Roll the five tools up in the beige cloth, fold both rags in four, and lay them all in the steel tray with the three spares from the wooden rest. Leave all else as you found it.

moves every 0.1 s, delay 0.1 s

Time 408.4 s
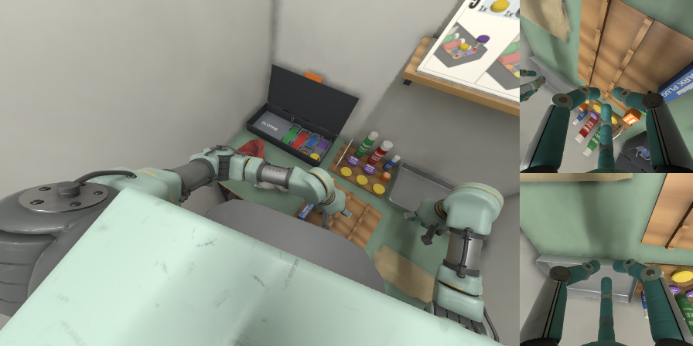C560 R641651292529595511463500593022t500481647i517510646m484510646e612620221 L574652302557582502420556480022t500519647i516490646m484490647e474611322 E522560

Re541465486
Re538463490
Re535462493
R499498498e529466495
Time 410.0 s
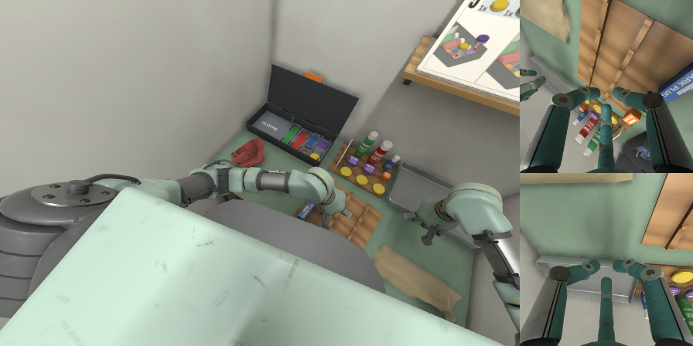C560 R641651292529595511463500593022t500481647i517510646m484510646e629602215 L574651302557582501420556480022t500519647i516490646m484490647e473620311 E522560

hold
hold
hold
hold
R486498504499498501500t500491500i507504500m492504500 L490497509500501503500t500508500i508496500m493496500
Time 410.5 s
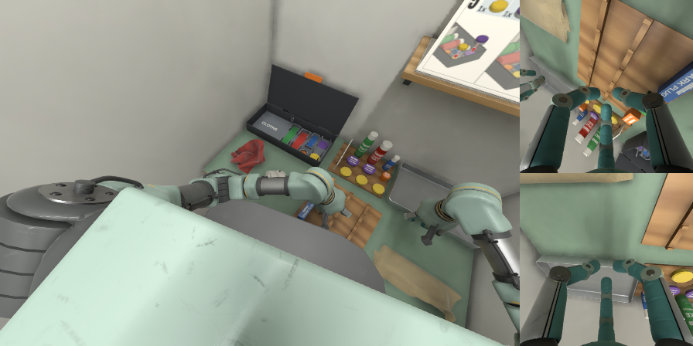C560 R641652292529595511463500593022t500481647i517510646m484510646e629602215 L574652302557582502420556480022t500519647i516490646m484490647e473622308 E522560

R473497510498495502500t500489500i509505500m490506500 L481497518500502506500t500511500i510494500m490494500
R463496515498494503500t500490500 L473496527501502508500m491495500
R460496517498493503500 L471496529501502509500e488486522
R460496516498493503500 L470496530501502510500e488485522
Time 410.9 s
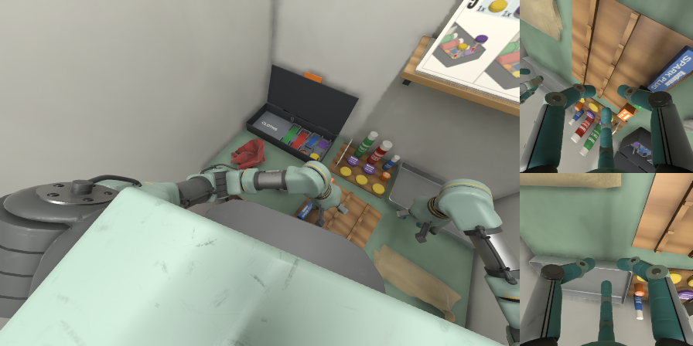C560 R629653296526596511458501591040t500471647i524514646m476514646e623605220 L563653307553585502417552480041t500529647i524486646m476486647e464622312 E522560

R459496516497493503500 L470495529500503510500
R460496515497493504500 L470495529500503510500
R460495516497493504500 L470496529500503510500
R460496516498493504500e488507529 L471496529501503510500
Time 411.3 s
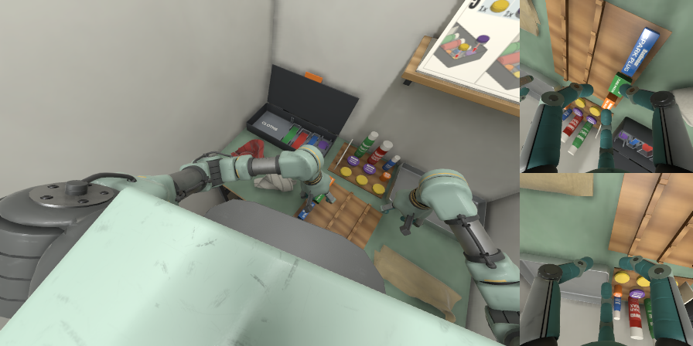C560 R620650301521597510451502587044t500470647i526515646m474515646e625606229 L558650318542591500410541484045t500530647i526485646m474485647e465613321 E522560

R459496516498493503500e487507530 L470496529501503510500
R459496516498493503500e486506530 L470496528500502509500
R459495516497493503500e487504531 L470496529500502509500
R459495516497493504500 L470496529501502509500
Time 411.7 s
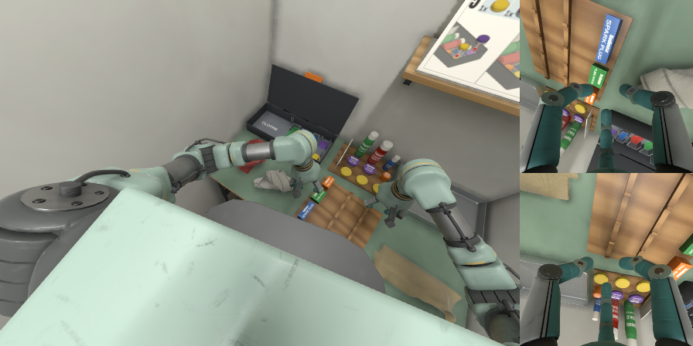C560 R609650306517598509445502584044t500470647i526515646m474515646e622607236 L550650326533594500406533487045t500530647i526485646m474485647e462609326 E522560

R460496516497493504500 L471496529501503510500
R460496516497493504500 L470496529501503510500
R460496516498493503500 L471496529500503510500
R460496516498493503500e481502531 L470496529500502510500
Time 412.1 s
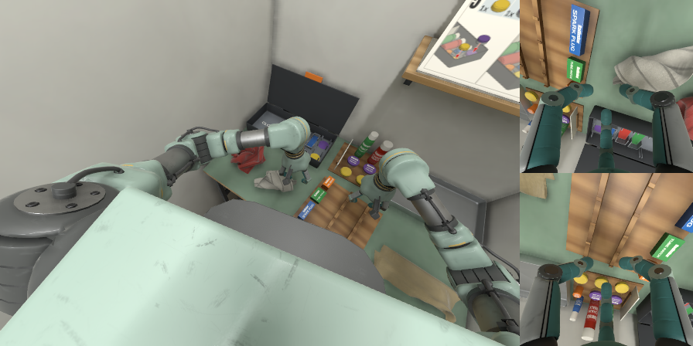C560 R596649311512599507439502579044t500470647i526515646m474515646e619608246 L541649336523597500403522490045t500530647i526485646m474485647e458602331 E522560

R459496516498493503500e483498532 L471496529500502510500
R459496516497493504500e485494532 L471497528501503510500
R460496516497493504500e484492532 L471496528501503510500
R460496516498493504500e481495531 L471497528501503509500
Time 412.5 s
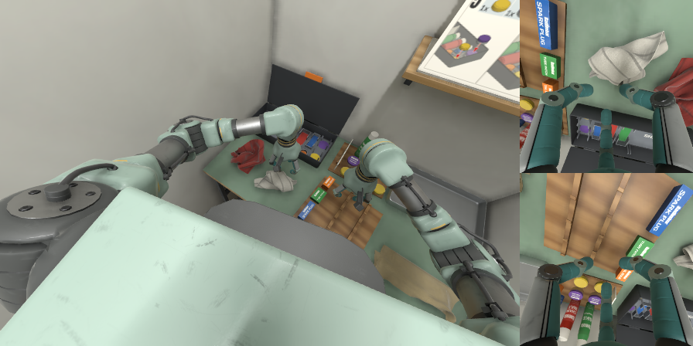C560 R583648317509600505432502574044t500470647i526515646m474515646e614607256 L531648346511599500401511493045t500530647i526485646m474485647e455597335 E522560

R460496516498493504500e477498529 L472496527501502509500
R460496516498492503500e474500528 L480497519
R460495516498493503500e472500528 L489497510500501504500
R461496515497493503500e471500526
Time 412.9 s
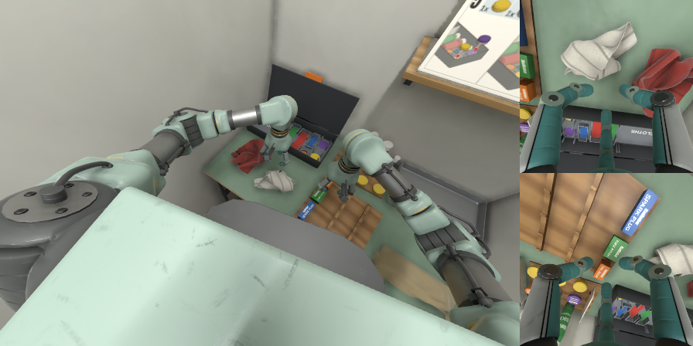C560 R568647323504600502426501567044t500470647i526515646m474515646e605605268 L522648355501600500400501496045t500530647i526485646m474485647e453592338 E522560

R463496514498493504500
R473496510
hold
hold
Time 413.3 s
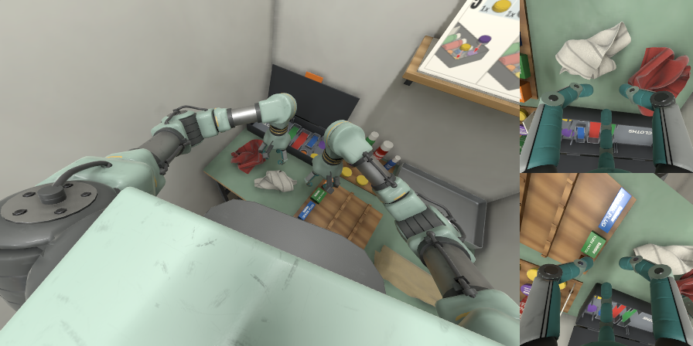C560 R558647327500600500422500562044t500470647i526515646m474515646e599605273 L521648356500600500400500496045t500530647i526485646m474485647e453592338 E522560

hold
R500499499500500500500
hold
hold
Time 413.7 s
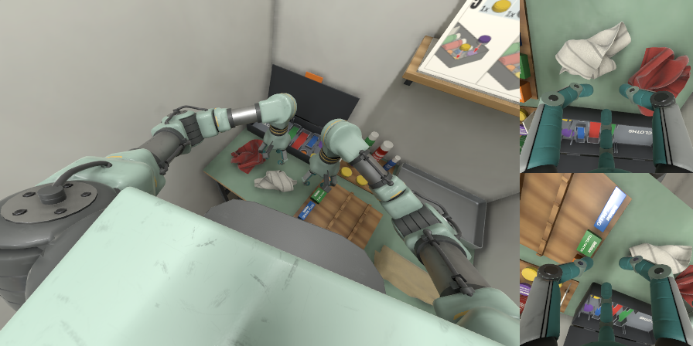C560 R557647328500600500421500562044t500470647i526515646m474515646e598605274 L521648356500600500400500496045t500530647i526485646m474485647e453592338 E522560

hold
hold
hold
R501499498 L501498498
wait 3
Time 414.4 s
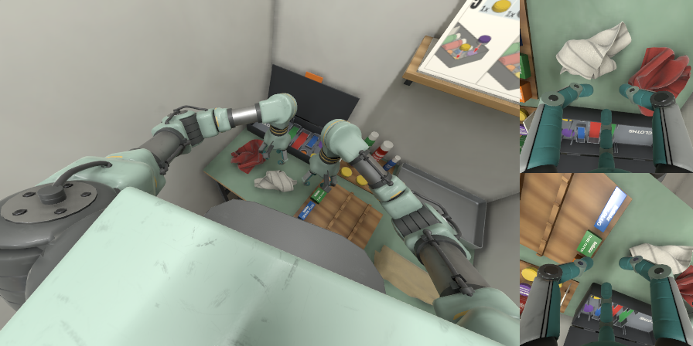C560 R557647328500600500421500562044t500470647i526515646m474515646e598605274 L521648356500600500400500496045t500530647i526485646m474485647e453592338 E522560

hold
L500500499499505497500t500499500i499501500m502501500
L501502498497511493500t500493498i492505498m509505497
L501504498496516491500t500497500i498502500m503502500
L501505498496517490500t500495499i494504498m507504498
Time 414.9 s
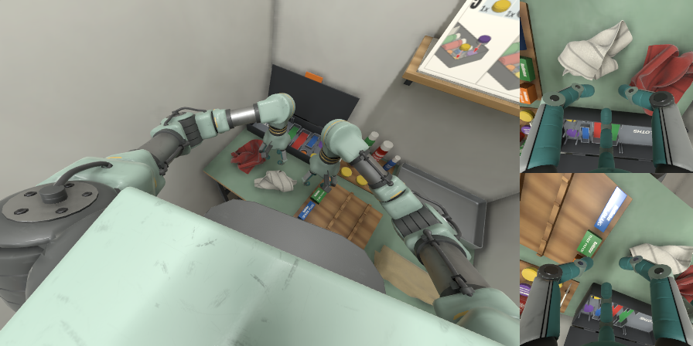C560 R557647328500600500421500562044t500470647i526515646m474515646e598605274 L522648355504600498400504503037t500527646i523487646m478487646e452593338 E522560

L501505498496518490500t500488496i486508494m514508494e494515490
L501505498495518490500t500498499i497501499m503502499
L502504498495518490500t500503501i504498502m495497502
L502504498495517489500t500507503
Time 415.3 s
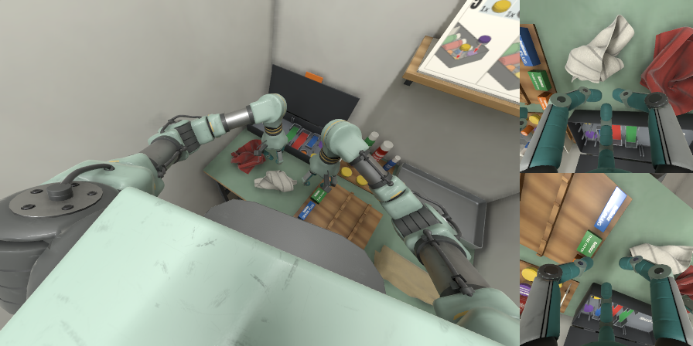C560 R557647328500600500421500562044t500470647i526515646m474515646e599605274 L523651355515598489405518525024t500522645i517490644m484491644e449598334 E522560

L502505498496517489500
L501505498496517490500
L502505498496518490500
L502504498495518490500
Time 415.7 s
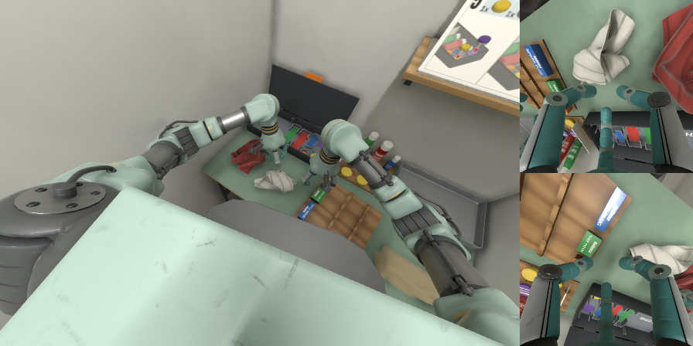C560 R557647328500600500421500562044t500470647i526515646m474515646e599605274 L523652354523596481413529539035t500526647i522488646m478487646e448600332 E522560

L502504498495518490500
L502505498495518490500
L502505498496518489500
L502505498496518489500
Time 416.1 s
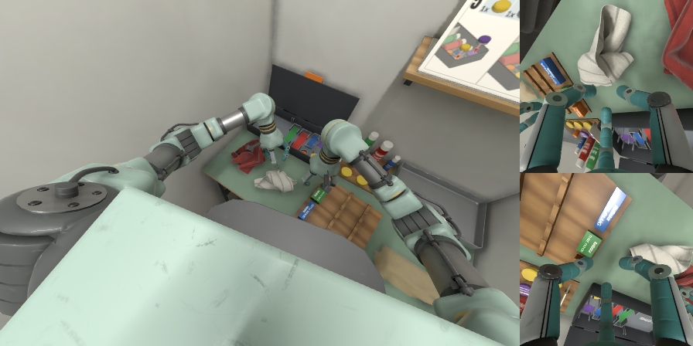C560 R557647328500600500421500562044t500470647i526515646m474515646e599605274 L524654354528591470426541554036t500526647i522487646m478487646e449602331 E522560

L502504498496517490500
L503504498495518490500
L503504498495518490500
L503504498496517490500
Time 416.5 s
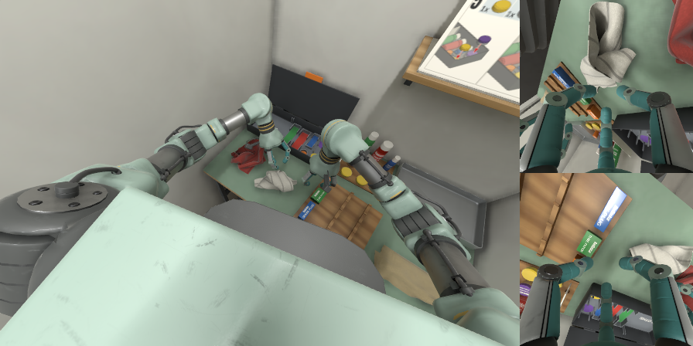C560 R557647328500600500421500562044t500470647i526515646m474515646e599605274 L525656353532585458446553566036t500526647i522487646m478487646e454603331 E522560

L502503498497512493500
hold
hold
hold
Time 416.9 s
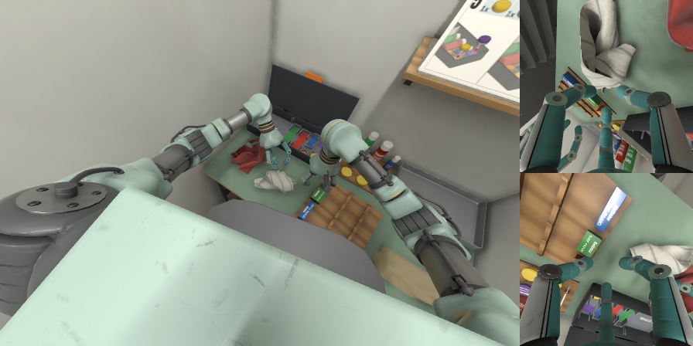C560 R557647328500600500421500562044t500470647i526515646m474515646e598605273 L526657353532582452457558569036t500526647i522487646m478487646e456603331 E522560

hold
L498502495
L497506491
L496510488
L496511488
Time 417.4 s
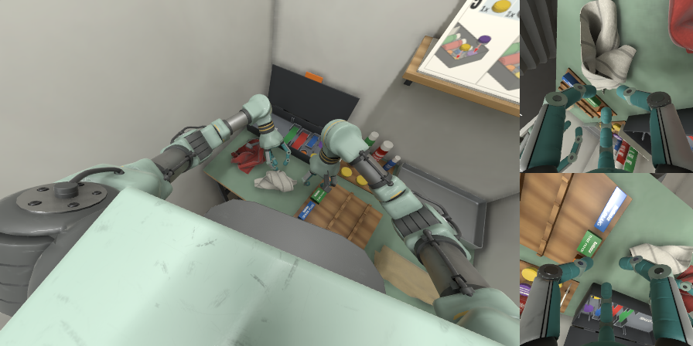C560 R557647328500600500421500562044t500470647i526515646m474515646e599605274 L525659352532582452457558569036t500526647i522487646m478487646e455604330 E522560

L496511488
L496510487
L499508488
L503505488
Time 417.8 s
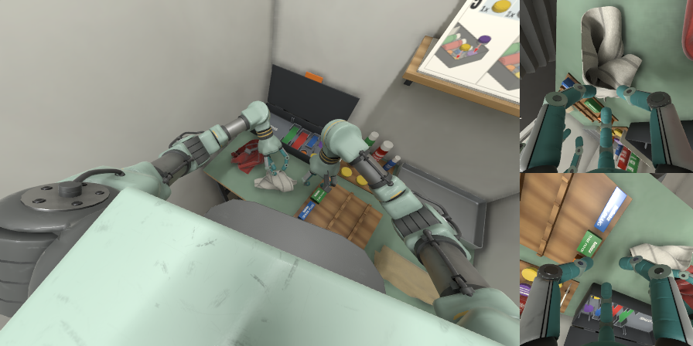C560 R557647328500600500421500562044t500470647i526515646m474515646e599605274 L524662349532582452457558569036t500526647i522487646m478487646e454606328 E522560

L506503489
L508501489
L508501488
L508501489
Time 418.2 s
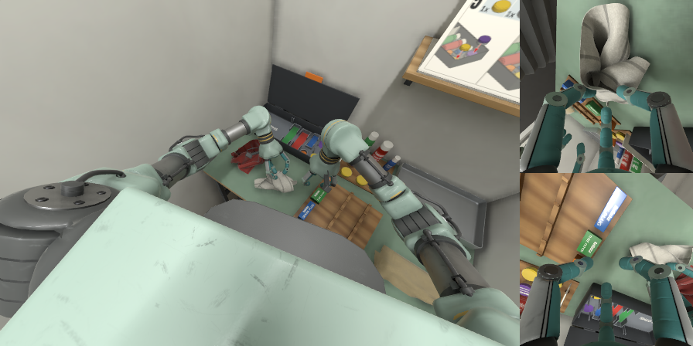C560 R557647328500600500421500562044t500470647i526515646m474515646e599605274 L525664345532582452457558569036t500526647i522488646m478487646e454608326 E522560

L509501492
L509501496
L510501498
L510501500
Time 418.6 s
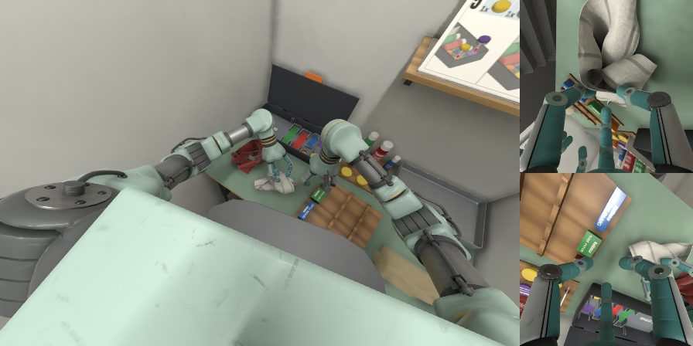C560 R557647328500600500421500562044t500470647i526515646m474515646e599605274 L528665343532582452457558569036t500526647i522487646m478487646e455609325 E522560

L510501500
L509500502
L508500503
L508499503
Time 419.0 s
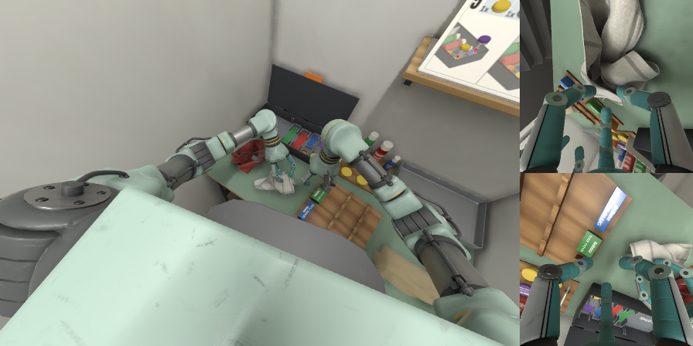C560 R557647328500600500421500562044t500470647i526515646m474515646e598605274 L532666343532582452457558569036t500526647i522487646m478487646e459609326 E522560

L506499502
hold
hold
hold
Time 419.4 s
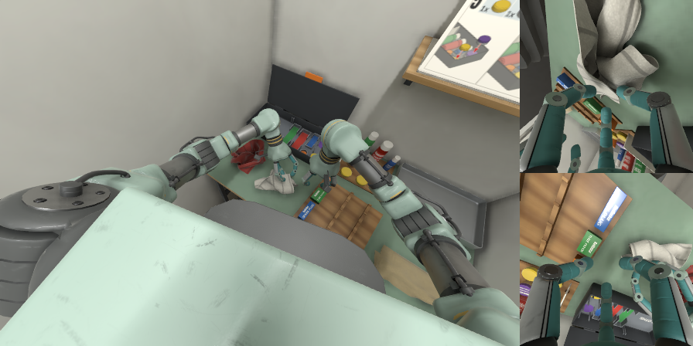C560 R557647328500600500421500562044t500470647i526515646m474515646e598605274 L533666344532582452457558569036t500526647i522487646m478487646e461608326 E522560

hold
L500501499
L501503499
L503504497
L504503495t500496500i497501500m503502500
L504502494t500495500i496502500m504502500
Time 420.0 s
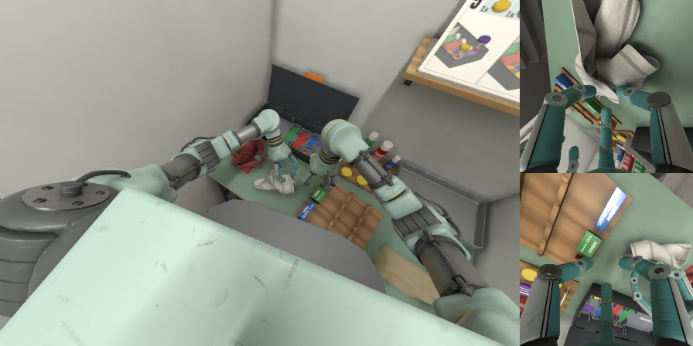C560 R557647328500600500421500562044t500470647i526515646m474515646e599605274 L534667344532582452457558569036t500526647i522487646m478487646e462609326 E522560

Lt500495500m504502500
L501500497t500495500i496502500m504503500
L500500498t500495500i496502500m504503500
Lt500495500m504503500
